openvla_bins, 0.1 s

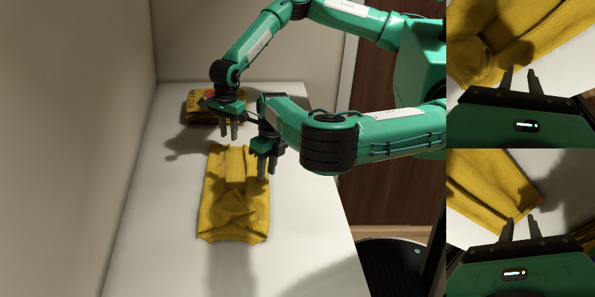R 19 -44 1541, 7 85 52, -77 -29 56, 31. L 120 67 1367, -5 85 53, 74 -33 59, 32. Base. Camera 862, -1 -84 -54

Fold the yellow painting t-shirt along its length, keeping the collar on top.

126 129 129 129 141 135 71 128 125 135 129 123 124 74 128 128 128
